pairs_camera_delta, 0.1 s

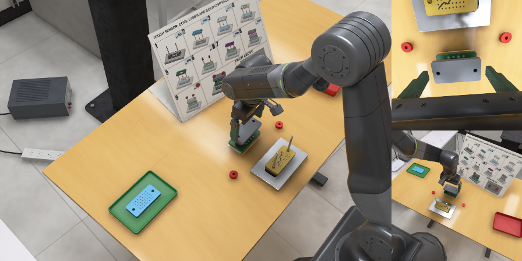R 151 -15 1261, 0 60 80, -65 61 -46, 110. Base. Camera 1863, 0 -60 -80

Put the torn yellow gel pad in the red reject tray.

position x=+13 y=-18 z=-43 rotation rx=-0.1 ry=+0.0 rz=+0.0 | base forward=+0 left=+0 turn_left=+0.0
